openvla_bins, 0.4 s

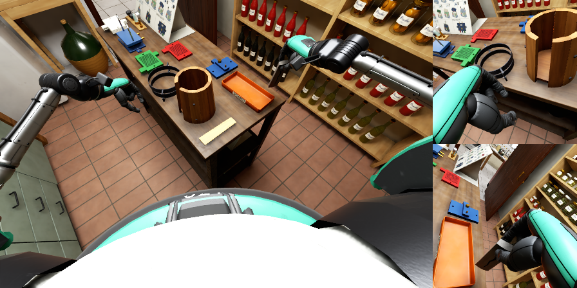R 225 -272 588, -11 13 99, -29 -95 9, 1, tips 16 36 124, 16 58 125, 7 45 63, -10 43 56, -22 41 51. L -272 -138 604, 33 48 81, -13 88 -47, 15, tips 15 -26 124, 15 -69 125, 6 -43 74, -10 -40 66, -21 -40 59. Base. Head -8 62. Camera 1459, 0 -47 -89

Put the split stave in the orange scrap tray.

128 128 128 128 128 128 0 128 128 128 128 128 128 128 128 128 128 128 128 128 128 128 128 128 128 128 128 128 40 128 128 128 128 128 128 128 128 128 128 128 128 128 128 128 127 107 136 128 128
